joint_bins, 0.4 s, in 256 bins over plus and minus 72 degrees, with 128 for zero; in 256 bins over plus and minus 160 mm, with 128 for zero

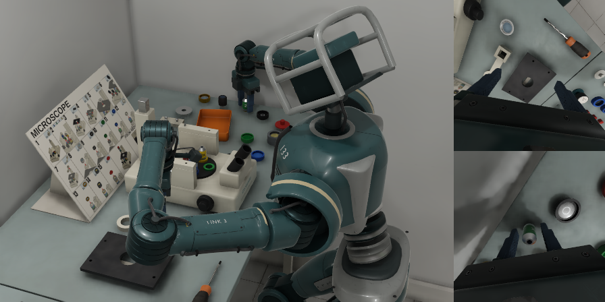R joints 76 72 -82 56 -90 83 -67, 439 -622 22, 0 0 -100, -77 63 0, 46. L joints 105 44 -88 115 -76 96 -85, 392 154 180, 1 0 -100, -39 92 0, 110. Torso joints 294. Base. Camera -169 1226 1161, 29 -77 -56, -94 -34 -1

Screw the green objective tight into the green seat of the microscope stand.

128 128 128 128 128 128 128 0 128 128 128 128 128 128 128 255 128 128 128 128
